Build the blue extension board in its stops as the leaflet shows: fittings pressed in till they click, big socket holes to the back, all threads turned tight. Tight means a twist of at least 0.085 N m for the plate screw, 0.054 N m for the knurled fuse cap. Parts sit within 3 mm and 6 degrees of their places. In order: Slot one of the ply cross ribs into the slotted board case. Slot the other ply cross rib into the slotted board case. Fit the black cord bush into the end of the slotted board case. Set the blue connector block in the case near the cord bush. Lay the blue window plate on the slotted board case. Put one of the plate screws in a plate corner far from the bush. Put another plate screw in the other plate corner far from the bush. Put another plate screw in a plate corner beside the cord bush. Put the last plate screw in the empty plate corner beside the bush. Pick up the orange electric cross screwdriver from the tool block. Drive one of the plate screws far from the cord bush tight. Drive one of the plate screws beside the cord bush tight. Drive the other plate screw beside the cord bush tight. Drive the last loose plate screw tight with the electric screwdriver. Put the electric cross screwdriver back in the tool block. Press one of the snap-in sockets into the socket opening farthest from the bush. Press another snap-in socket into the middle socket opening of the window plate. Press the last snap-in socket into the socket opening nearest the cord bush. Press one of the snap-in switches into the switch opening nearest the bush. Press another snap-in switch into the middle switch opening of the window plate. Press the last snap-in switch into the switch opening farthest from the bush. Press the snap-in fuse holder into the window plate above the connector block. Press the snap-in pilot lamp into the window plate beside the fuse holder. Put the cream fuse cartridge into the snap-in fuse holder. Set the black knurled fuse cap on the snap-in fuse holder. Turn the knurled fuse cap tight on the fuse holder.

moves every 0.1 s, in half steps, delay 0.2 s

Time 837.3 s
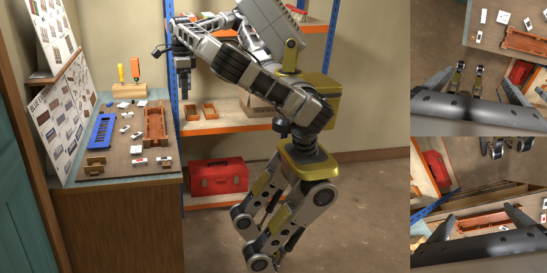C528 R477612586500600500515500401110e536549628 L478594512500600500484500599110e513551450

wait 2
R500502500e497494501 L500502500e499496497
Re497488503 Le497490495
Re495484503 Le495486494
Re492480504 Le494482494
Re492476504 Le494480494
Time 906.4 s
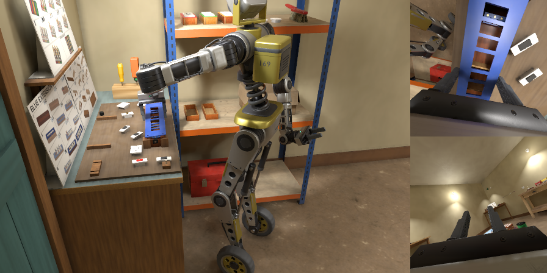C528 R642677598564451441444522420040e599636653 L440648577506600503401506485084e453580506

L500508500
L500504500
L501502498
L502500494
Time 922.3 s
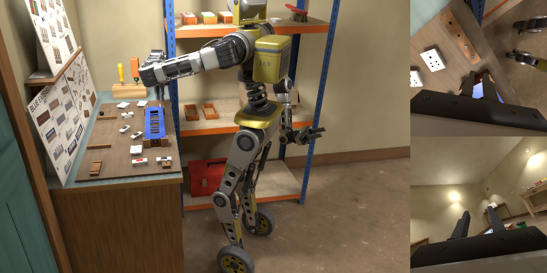C528 R642677598564451441444522420040e599636653 L440645630499600499581500441019e444590556

L496520547
L497518524
L497510510
hold
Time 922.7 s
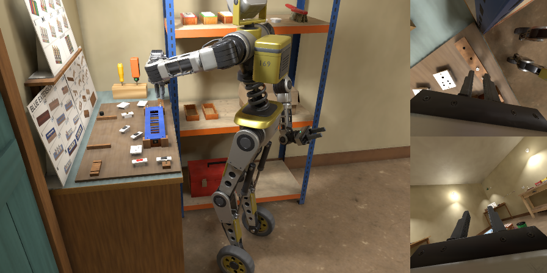C528 R642677598564451441444522420040e599636653 L438649643500600500581500441022e448591571

hold
L500514500
L500528500501500498500
L502532501
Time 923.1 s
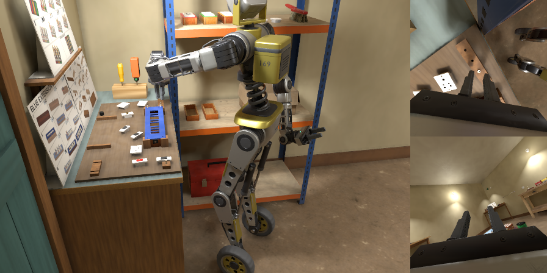C528 R642677598564451441444522420040e599636653 L438650644500600500581500441022e449591572

L502524501
L500514500
L500506500
L500502500
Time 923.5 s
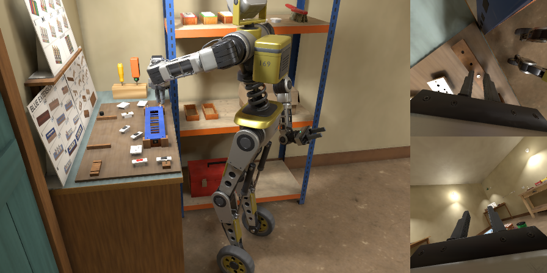C528 R642677598564451441444522420040e599636653 L438656644501600500581500441022e450594573

hold
L500500500500500500478
hold
hold
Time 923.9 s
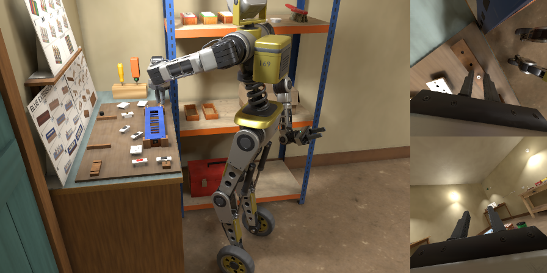C528 R642677598564451441444522420040e599636653 L438656644500600500581500441021e450594573

hold
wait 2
L500488500
L500472500
L500454500
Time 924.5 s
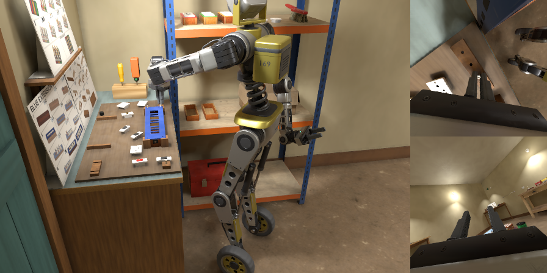C528 R642677598564451441444522420040e599636653 L438656644500600500581500441008e450594573

L500444494
L504448466
L508458433
L512478409
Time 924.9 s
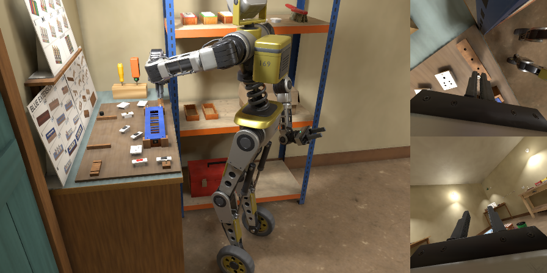C528 R642677598564451441444522420040e599636653 L438646642500600500581500441008e448591572

L515494398
L516502394
L516500394
L514500393
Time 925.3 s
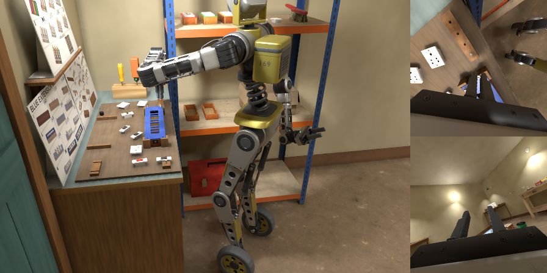C528 R642677598564451441444522420040e599636653 L441642623500600501581500441008e444590553

L514502393
L516502396
L516500396
L514500395
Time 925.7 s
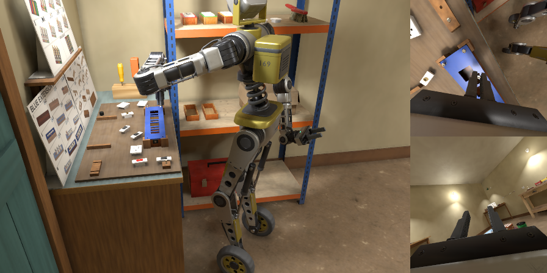C528 R642677598564451441444522420040e599636653 L445642600500600501581500441008e445589530

L514500395
L516500396
L516500396
L516500396
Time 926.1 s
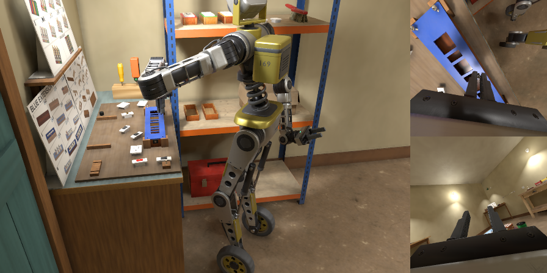C528 R642677598564451441444522420040e599636653 L448642577500600500581500441008e453585508

L514500395
L514500395
L515502400
L511514418
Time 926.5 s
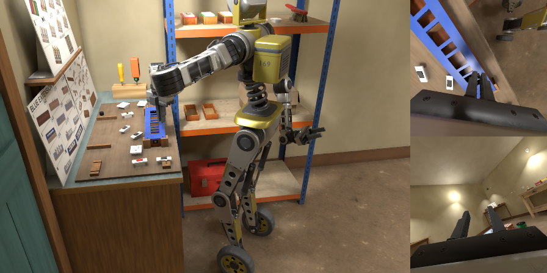C528 R642677598564451441444522420040e599636653 L451642555500600500581500441008e469576488

L508528440
L504526468
L501514490
L498506499
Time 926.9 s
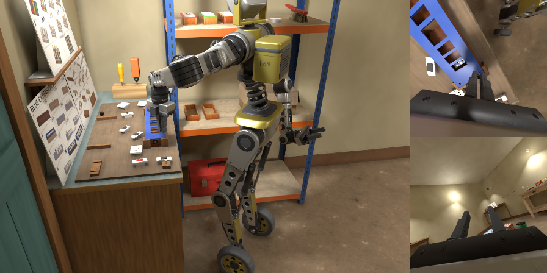C528 R642677598564451441444522420040e599636653 L454646539501600500581500441008e484565479

hold
hold
hold
L500500500502500501500
L498502499504500499500
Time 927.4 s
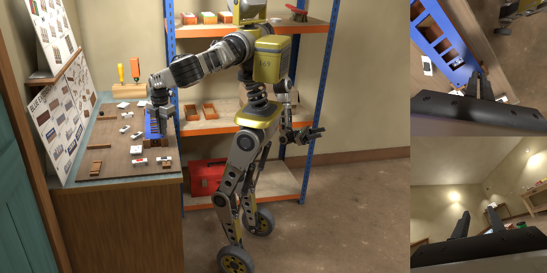C528 R642677598564451441444522420040e599636653 L454647538500600500581500441008e484565479

L501506498505500497500
L500510500
L500512500
L500508500
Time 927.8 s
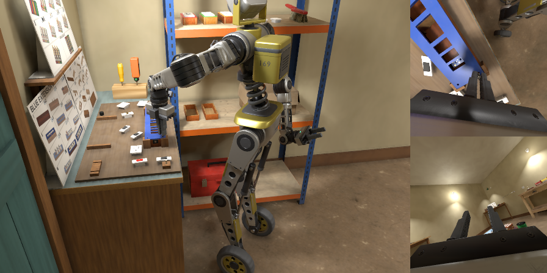C528 R642677598564451441444522420040e599636653 L454648538501600503581501441008e485564478

hold
hold
L500502500
hold
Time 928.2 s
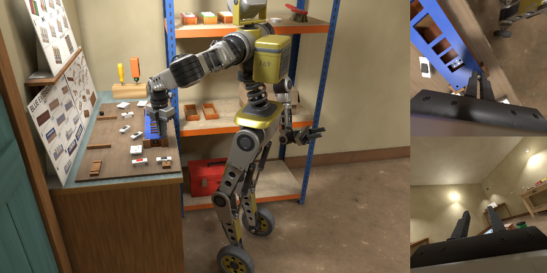C528 R642677598564451441444522420040e599636653 L454649538502600503581501441008e484565479

L500502500500500500511
hold
hold
hold
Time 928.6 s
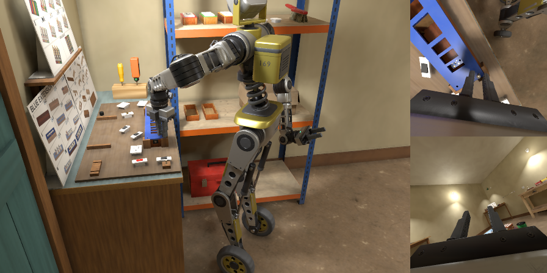C528 R642677598564451441444522420040e599636653 L454649538502600503581501441019e484565479

L500494500
L500486500
L497476516
L494468546
L489474576
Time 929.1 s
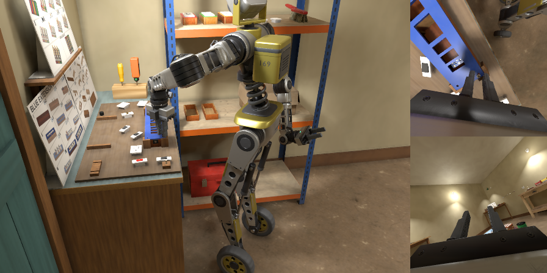C528 R642677598564451441444522420040e599636653 L454648538501600503581501441019e484564478

L487490596
L483500608497500501503e404562573
L484502612
L482502612
